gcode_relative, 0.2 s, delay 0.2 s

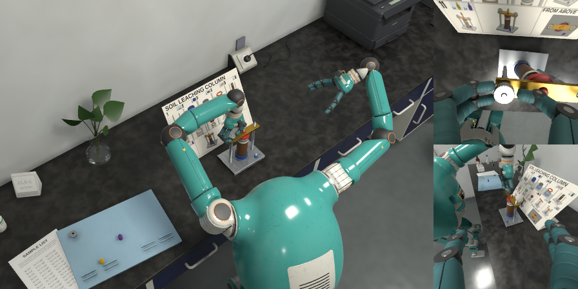R 417 -379 1146, 9 83 -55, 100 -8 4, 126, tips 0 -75 146, 12 74 147, -12 74 147. L 469 -10 1004, 1 0 -100, 28 -96 0, 32, tips 0 25 129, 12 -23 130, -12 -24 131. Base. Camera -676 599 2467, 59 -28 -76, -40 -92 2

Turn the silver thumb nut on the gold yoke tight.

T2 G91 G1 X0.7 Y0.6 Z0.3 A0.2 B-0.1 C22.7 S31.3
